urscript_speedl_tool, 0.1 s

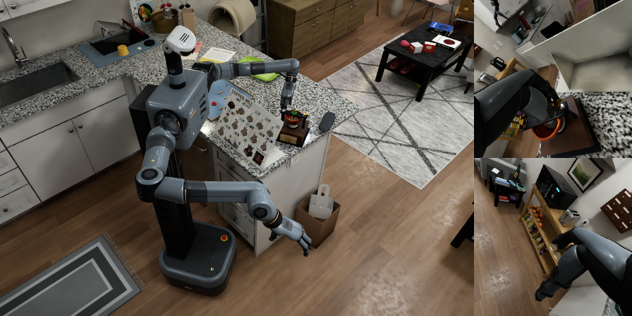R 152 1095 673, 0 100 0, 97 0 -24, 96, tips 16 -13 122, 29 106 123, 6 107 124, -18 107 121. L 238 1291 1678, -3 100 -2, 23 3 97, 8, tips 17 -34 124, 25 -61 125, 6 -56 125, -14 -43 56. Base. Camera 1494, -2 71 70, 100 2 0

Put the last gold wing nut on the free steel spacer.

speedl(in_tool([0.000, 0.000, 0.000, 0.00, 0.00, 0.00]), a=5) # right
rq_move(0) # right
set_thumb([0.000, 0.000, 0.000]) # right
set_index([0.000, 0.000, 0.000]) # right
set_middle([0.000, 0.000, 0.000]) # right
set_ring([0.000, 0.000, 0.000]) # right
speedl(in_tool([0.000, 0.000, 0.000, 0.00, 0.00, 0.00]), a=5) # left
rq_move(255) # left
set_thumb([0.000, 0.000, 0.000]) # left
set_index([0.000, 0.000, 0.000]) # left
set_middle([0.000, 0.000, 0.000]) # left
set_ring([0.000, 0.000, 0.000]) # left
set_base([0.000, 0.000, 0.00])
